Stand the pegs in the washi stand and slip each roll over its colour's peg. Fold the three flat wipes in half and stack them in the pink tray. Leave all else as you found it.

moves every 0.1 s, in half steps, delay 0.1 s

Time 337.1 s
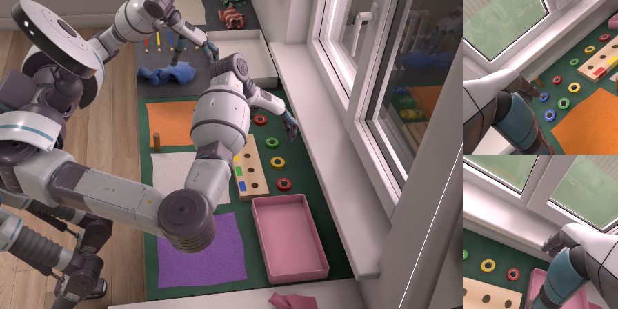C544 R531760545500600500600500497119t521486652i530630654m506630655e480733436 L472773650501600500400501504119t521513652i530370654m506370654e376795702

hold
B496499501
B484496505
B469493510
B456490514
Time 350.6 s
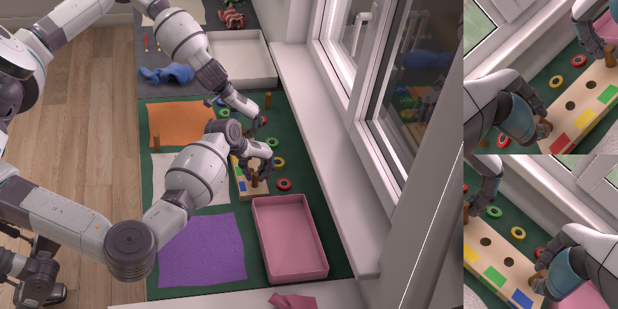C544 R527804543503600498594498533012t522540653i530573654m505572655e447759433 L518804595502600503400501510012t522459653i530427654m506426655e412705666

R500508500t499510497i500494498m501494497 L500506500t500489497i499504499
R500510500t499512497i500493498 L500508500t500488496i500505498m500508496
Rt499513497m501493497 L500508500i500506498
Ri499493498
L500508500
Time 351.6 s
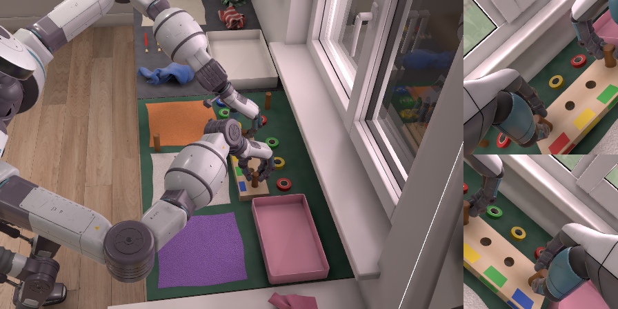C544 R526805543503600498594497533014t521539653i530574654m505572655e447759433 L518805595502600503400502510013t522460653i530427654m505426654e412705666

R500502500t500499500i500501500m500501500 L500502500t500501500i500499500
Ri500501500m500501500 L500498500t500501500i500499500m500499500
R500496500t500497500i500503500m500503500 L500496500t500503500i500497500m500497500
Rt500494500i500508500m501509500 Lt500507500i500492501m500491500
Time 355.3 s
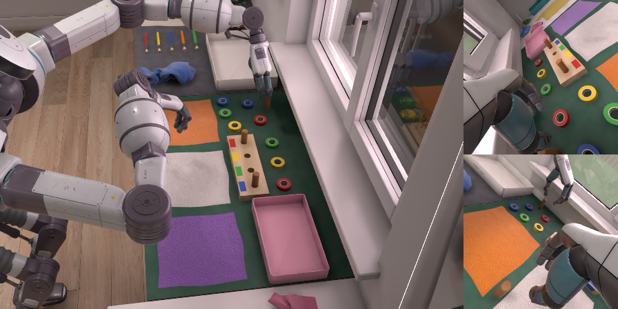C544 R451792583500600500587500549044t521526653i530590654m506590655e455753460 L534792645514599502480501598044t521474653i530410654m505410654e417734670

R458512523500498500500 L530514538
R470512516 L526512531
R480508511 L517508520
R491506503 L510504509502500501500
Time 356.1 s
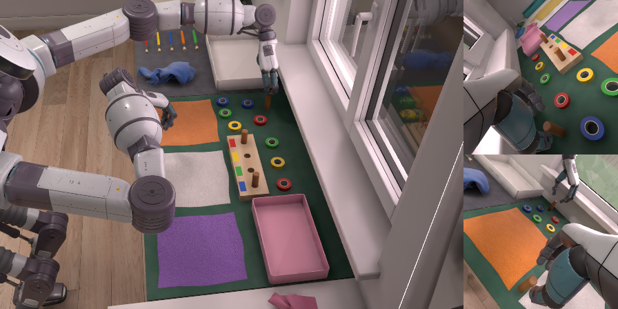C544 R443795588500600499587500550044t521526653i530590654m506590655e456755466 L540795653514599502483500599044t521474653i530410654m505410654e425737661

R500516500 L502516501
R501526502 L504526499502500499500
R501532502502502501500 L504530501
R501536502 L502532501
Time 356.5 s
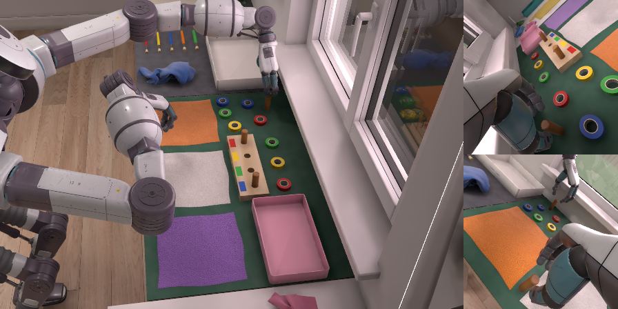C544 R443799588500600500587500550044t521526653i530590654m506590655e456758466 L541799653514599503483500599044t521474653i530410654m505410654e425739661

R501534502e499514498 L500532500
R500528500 L500526500
R498520499 L500518500
R500510500 L500510500
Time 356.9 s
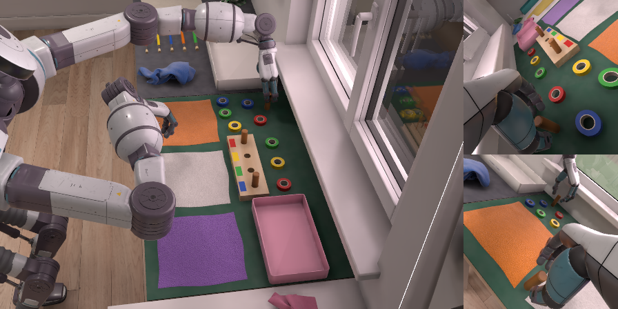C544 R443805588500600500587500549044t521526653i530590654m506590655e455761465 L541805653514599503483499599044t521474653i530410654m505410654e425742661

R500504500
hold
hold
Rt500505500i500497500m500496500 Lt500496500i500503500m500503500
Rt500506500i500496500m500494500 Lt500495500i500505500m500505500
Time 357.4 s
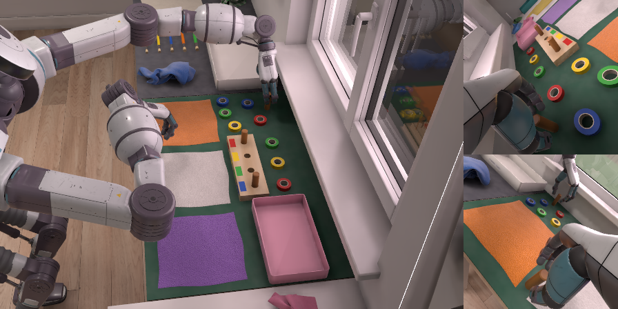C544 R443806588500600500587500549042t521527653i530589654m506589655e455762465 L541806653514599503483499599042t521473653i530411654m505411654e425742661

Rt500506500i500496500 Lt500495500m500505500
Rt500505500i500496500m500494500 Lt500496500i500505500m500505500
Rt500504500i500496500m500494500 Lt500497500i500505500m500505500
Rt500504500i500496500m500494500 Lt500497500i500505500m500505500
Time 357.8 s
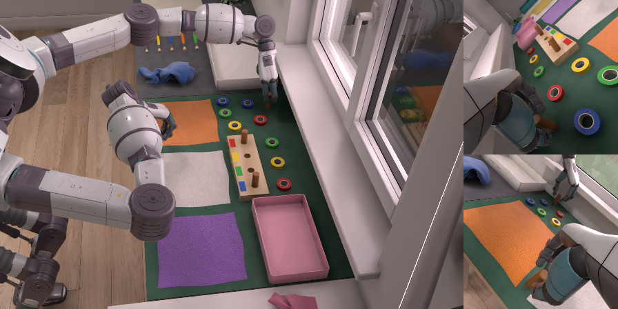C544 R443806588500600500587500549028t521534653i530584654m506581655e455762465 L541806653514599503483499599030t522468653i530418655m506417654e425742661

Rt500504500i500496500m500494500 Lt500497500i500505500m500505500
Rt500504500i500496500m500494500 Lt500496500i500505500m500505500
Rt500504500i500495500m500494500 Lt500496500i500505500m500505500
Rt500505500i500495500m500494500 Lt500496500i500505500m500505500
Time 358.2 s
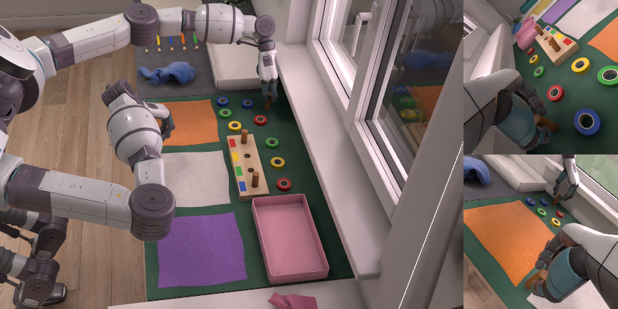C544 R443806588500600500587500549018t522538653i530578655m506574655e455762465 L541806653514599503483499599019t522464653i530424655m506424654e425742661

Rt500499500i500495500m500499499 Lt500496500i500505500m500505500
Rt500499500i500495500 Lt499496500i500505500m500505500
R500502500i500495500 Lt500498499i500502499m500501499
Ri500495500 Lt500493498i499504498m500501499
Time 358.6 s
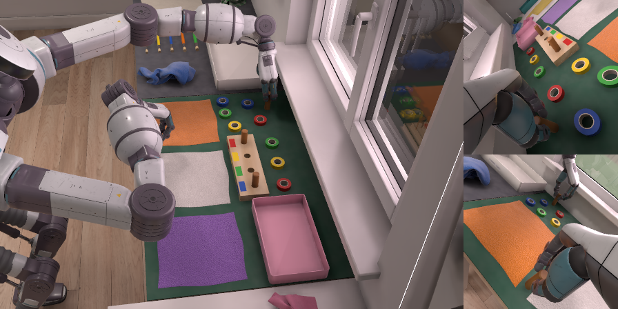C544 R443806588500600500587500549016t522537654i530573655m506573654e455762465 L541806653514599503483499599014t521462654i530428655m505428655e425742661

Rt500507498i500498499m500498499 Lt501487496i499506497m501503498
Rt501513497i500496498m500497499 Lt501486496i500508497m501504498
Rt501516496i500494497m500496499 Lm501505498
Rt501513496
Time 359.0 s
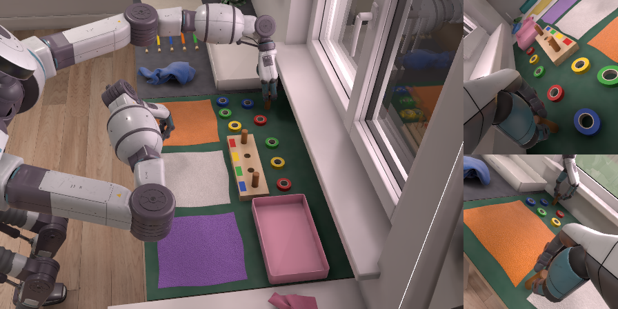C544 R443806588500600500587500549012t522540653i530572654m506573654e455762465 L541806653514599503483499599012t522460652i530429654m506427654e425742661

Ri499492498m500494498 Lm500506498
Li499507498
Ri499492497
hold
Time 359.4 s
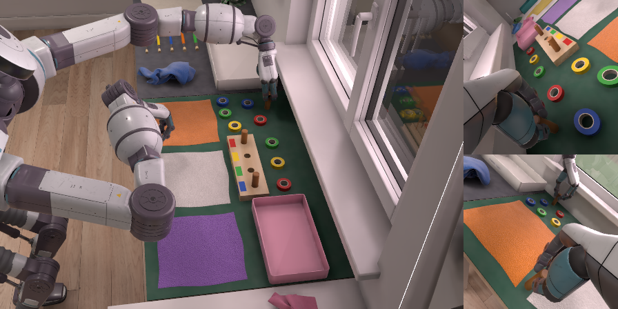C544 R443806588500600500587500549011t522540653i530571655m505573655e455762465 L541806653514599503483499599011t522460652i530429654m506427655e425742661

hold
R500490500t501513497
R500478500
R500462500
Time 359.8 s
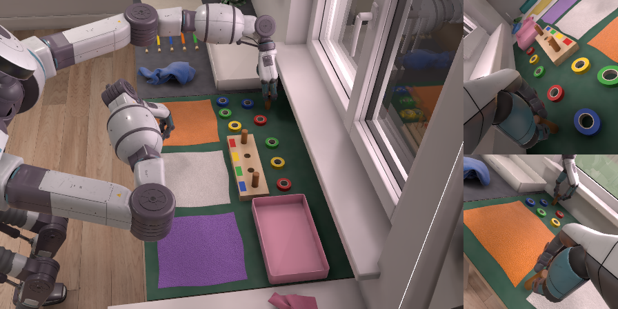C544 R443804588500600500587500549011t522540653i530571654m505573655e455761466 L541806653514599503483499599011t522460653i530429654m506427655e425742661

R504452499m501494497
R521448494e503464490
R542452486
R563472478499502498500
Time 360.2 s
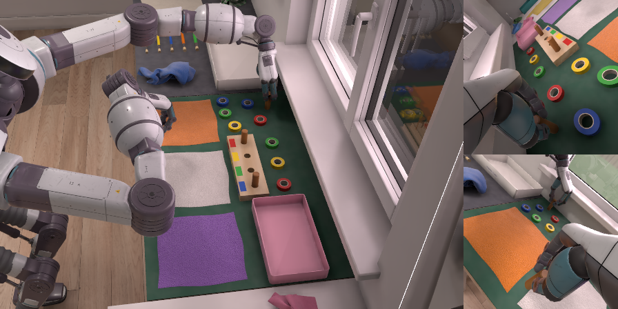C544 R447794587500600500587500549011t522540653i530572654m506572654e456754463 L541806653514599503483499599011t522460653i530429654m506427655e425742661

R577490473
R582500473501502498500e491496453
R582502473501504498500e492496458
R580502470e492498466
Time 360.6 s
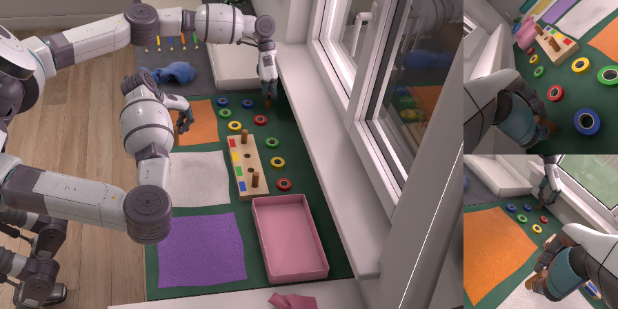C544 R464793581501600500588499547011t522540653i530571654m506572654e454753455 L541806653514599503483499599011t522460653i530429654m506427655e425742661

R580502472501502498500e492502466
R582500471501502496500t499513496e491500468
R582502473501502496500e493500475
R580502472501504498500e494502479
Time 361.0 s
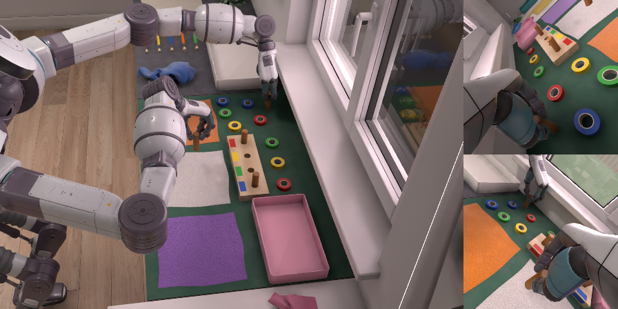C544 R482793575503600500589498546011t522540653i530571654m506573654e453753448 L541806653514599503483499599011t522460653i530429654m506427655e425742661

R580502472501504498500e494502479
R582500473e495500484
R580500470501502496500e496500486
R580500470e497502491
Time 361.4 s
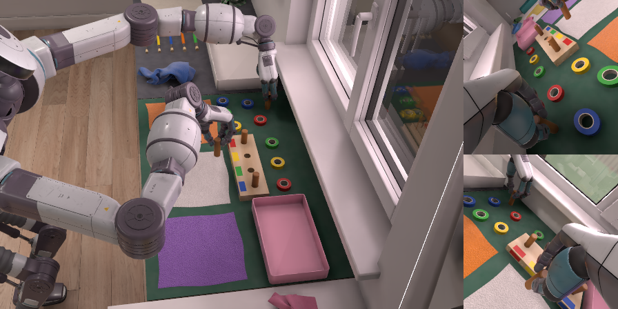C544 R499793569503600500590497544011t522540653i530571654m506573654e452753445 L541806653514599503483499599011t522460653i530429654m506427655e425742661

R580502472499502496500e498500493
R579502474499504496500e499498498
R575502475
R565504478501502498500
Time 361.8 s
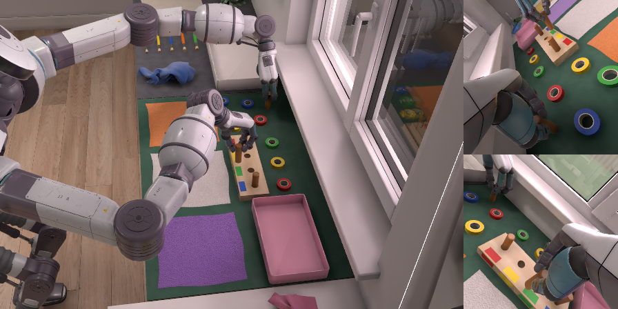C544 R516793564505600499590496542011t522540653i530571654m506573654e451753445 L541806653514599503483499599011t522460653i530429654m506427655e425742661

R551508482501502498500
R530514490
R509518497
R500514500
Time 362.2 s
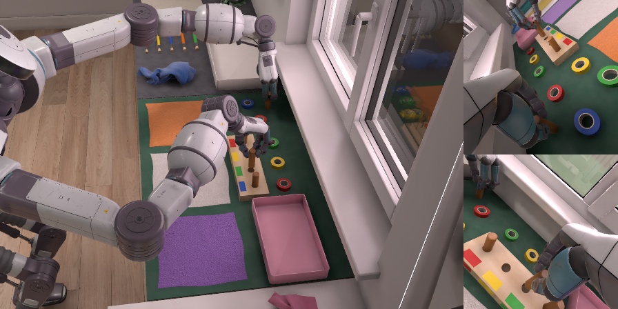C544 R524796561505600499591495542011t522540653i530571654m506573654e451755445 L541806653514599503483499599011t522460653i530429654m506427655e425742661

R500504500501500498500
hold
Lt502488497m501506497
hold
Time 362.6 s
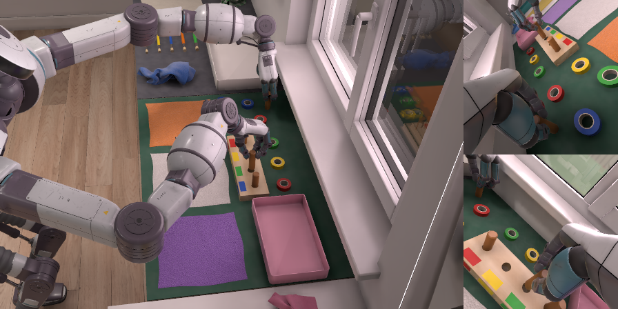C544 R524797561506600500591495542011t522540653i530571654m506573654e451756445 L541806653514599503483499599011t522460653i530429654m506427655e425742661

R500504500499500502500e502490501
R500508500497500503500e503492505
R500508500497500503500
R500508500499500504500
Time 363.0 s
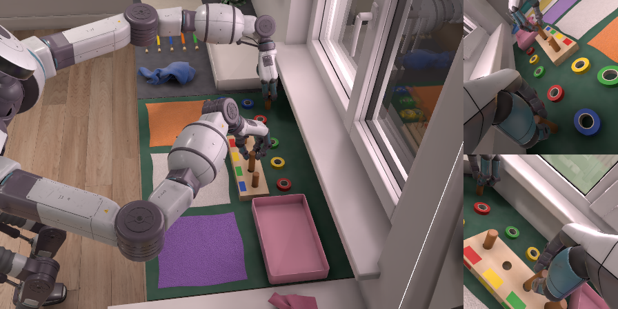C544 R524798561504600498591497542011t522540653i530571654m506573654e452755445 L541806653514599503483499599011t522460653i530429654m506428654e425742661

R500510500 L500500500
R500512500
R500512500
R500512500
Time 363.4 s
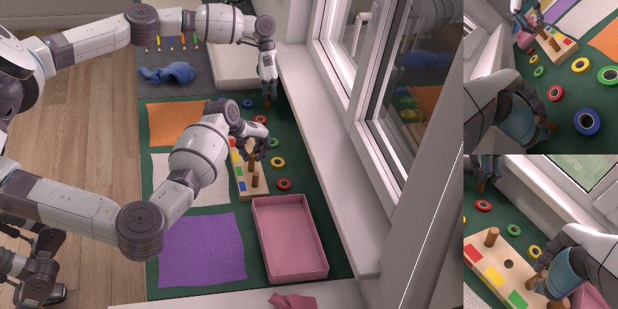C544 R524800561503600498591498542011t522540653i530571654m506573654e452756446 L541806653514599503483499599011t522460653i530429654m506428654e425742661

R500512500
R500512500
R500512500m501493497
R498510499
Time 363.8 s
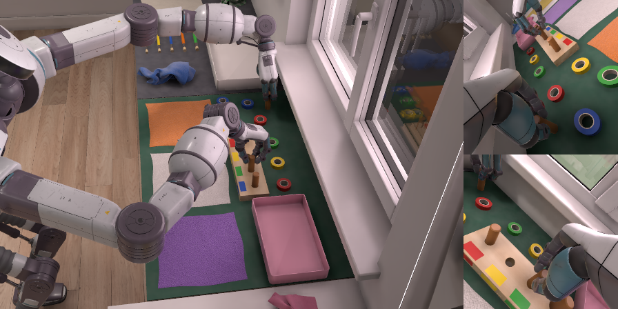C544 R524803561503600498591498542011t522540653i530571654m506573654e451758446 L541806653514599503483499599011t522460653i530429654m506428654e425742661

R498510499
R500510500t499509498i500495499m500494498
hold
Rt499510497i499494498m501494497
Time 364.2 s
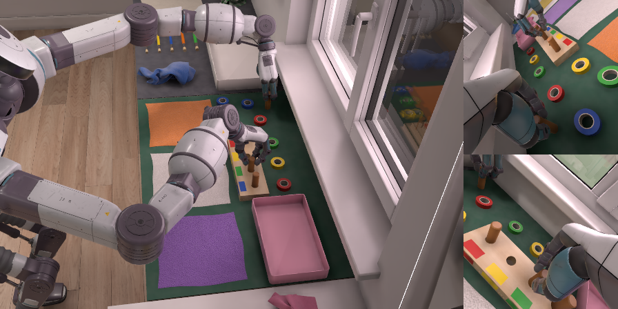C544 R524804561504600498591497542012t521540653i530571654m505573654e451758446 L541805653514599503483499599011t522460653i530429654m506428654e425742661

Rt500512497m501493497
Rt500513496i499493497
Rt500510497i500495498m500495497
Rt500503499i500498499m500498499
Rt500499500i500500501m501500500
R500504500i500501500m500501500
R500502500t500499500i500501500m500501500
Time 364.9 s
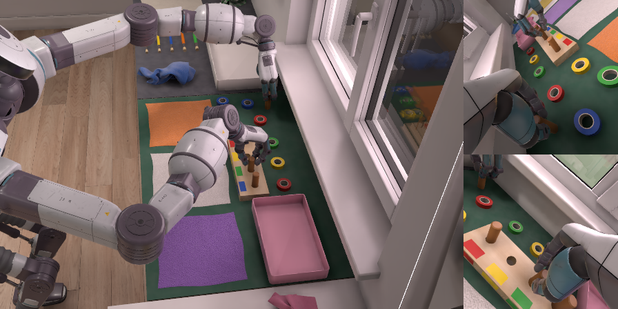C544 R524805561503600498591498542015t522538653i530572655m506574654e451758446 L541806653514599503483499599011t522460653i530429654m506428654e425742661

R500498500i500501500m500501500
Rt500497500i500503500m500503500
Rt500493500i500509500m500508500
R500498500t500491500i500511500m500511500
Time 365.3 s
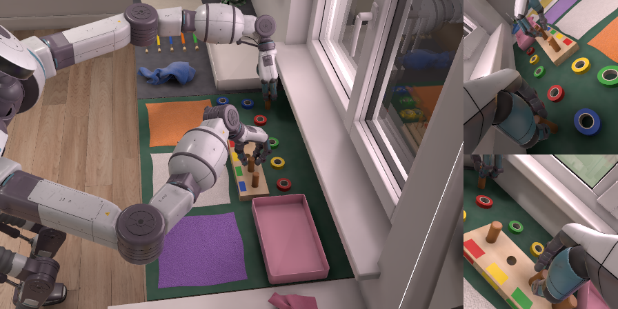C544 R524804561503600498591498542022t521535653i530577654m506578654e451758446 L541806653514599503483499599011t522460653i530429654m506428654e425742661

Rt500491500i500512500m500511500
Rt500491500i500511500m500510500
Rt500490500i500511500m500510500
Rt500489500i500511500m500510500
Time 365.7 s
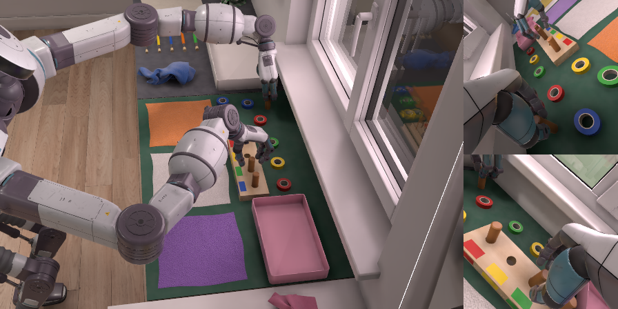C544 R524804561503600498591498542049t521523653i530592655m506592654e451758446 L541806653514599503483499599011t522460653i530429654m506428654e425742661

Rt500493500
Rt500497500
hold
L500498500
R500494500 L498490499
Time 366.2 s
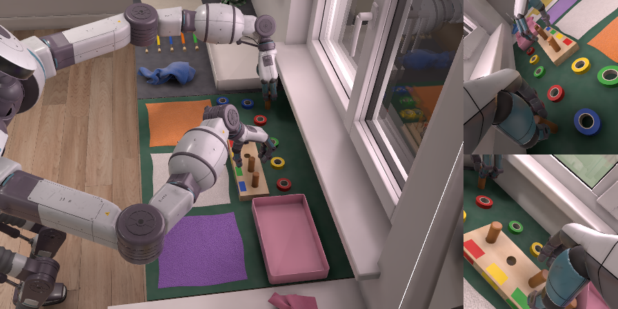C544 R524804561503600498591498542062t521516653i530599654m506599654e451758446 L541806653514599503483499599011t522460653i530429654m506428654e425742661

R500486500 L498478499
R500474500 L496462499
R501468498e502476499 L493452496500498500500
R505460497 L492450485500492500500
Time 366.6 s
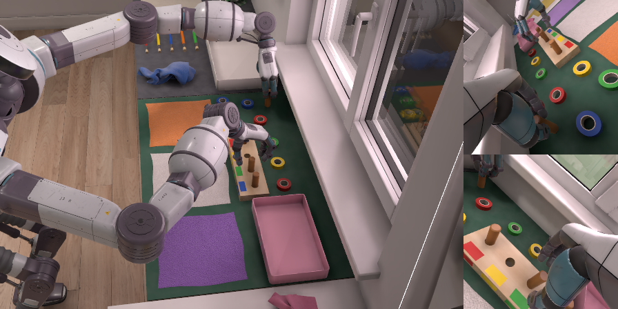C544 R524800561503600498591498542062t521516653i530599654m506599654e452756446 L541800653514599503483499599011t522460653i530429654m506428654e424738663

R508460494498498499500 L491456474500484500500
R510472495498490499500 L490470464500476500500
R512486493500480500500 L491486455500470500500
R515494492500476500500 L491494449498468499500
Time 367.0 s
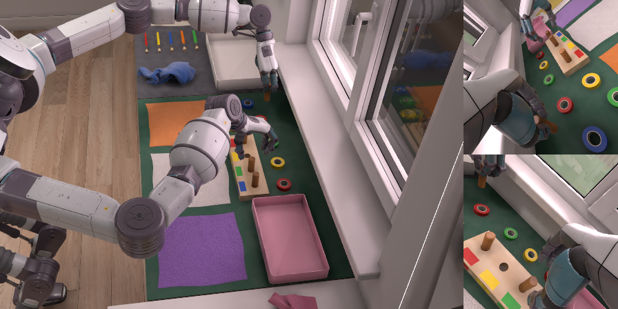C544 R525794560504600497589498546062t521516653i530599654m506599654e452752445 L539792647513599506469499595011t522460653i530429654m506428654e416732670

R515496492500474500500 L491496447498466499500
R515498492500474500500 L489496446498466499500
R516500490498474499500 L489494448498466499500
R518500489498474499500e499496496 L489496446498468499500
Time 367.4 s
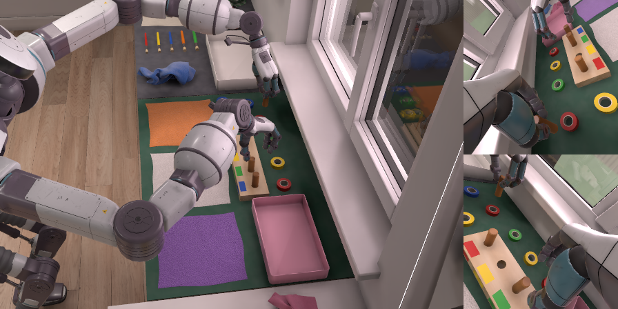C544 R529793558504600498578498563062t521516653i530599654m506599654e451753444 L537791636511599508446499584011t522460653i530429654m506428654e410726675

R520498489500474500500 L491496447498468499500
R520500489500476500500 L491496447500466500500
R518502489500476500500 L491496447501466498500
R518500489500474500500 L491496447499468498500
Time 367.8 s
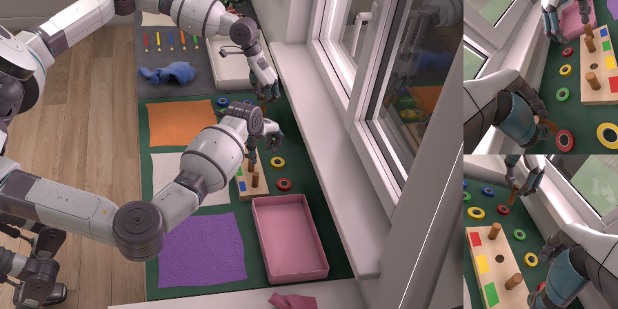C544 R533793556505600497564499576062t521516653i530599654m506599654e451754444 L534791625509599511427499568011t522460653i530429654m506428654e408717674

R518500489500474500500 L491496447498468499500
R517500491498474499500 L494498446500466500500
R517500491498474499500 L496500444500466500500e519446460
R517502491500476500500 L499500443500466500500e520462462
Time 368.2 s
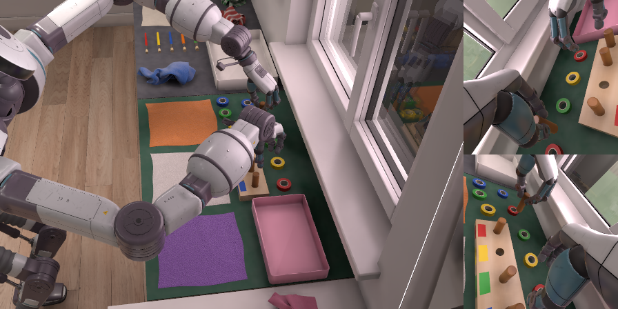C544 R537792554506600498548499588062t521516653i530599654m506599654e452755446 L533790613506599512412500548011t522460653i530429654m506428654e410705668

R518502489500476500500 L502502446500466500500e526480464
R517504491498474499500 L502504446500466500500e527492466
R517504493498474499500 L502504446500466500500t500488497i500506498m500507497e528500469
R517508493498476499500 L502502444501468498500e530508470
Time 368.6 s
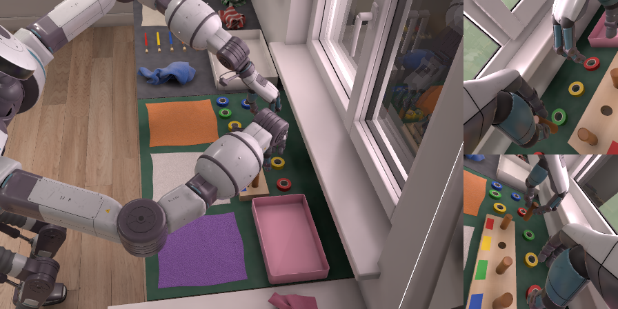C544 R540793552507600498530499595062t521516653i530599654m506599654e453756451 L533791602503599513403500525011t522460653i530429654m506428654e416703661

R519510491498480499500 L501500444501468498500e530512470
R526528491498488501500 L494504446500468500500e530516471
R535540490 L487504446500472500500e528524477
R533546493500500500500 L469506443500484500500e519534493
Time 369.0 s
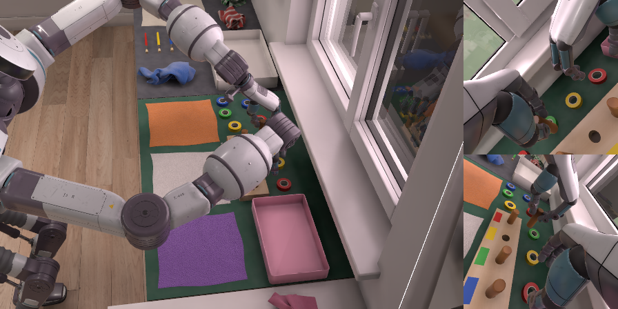C544 R545797550507600498518501598062t521516653i530599654m506599654e454758457 L532791590500599513400500501011t522460653i531429654m505428654e422706655

R526546496 L455508442e510542507
R515538498 L454506452e508536507
R508530500 L463508464e506520502
R505524497 L479514479e505510497
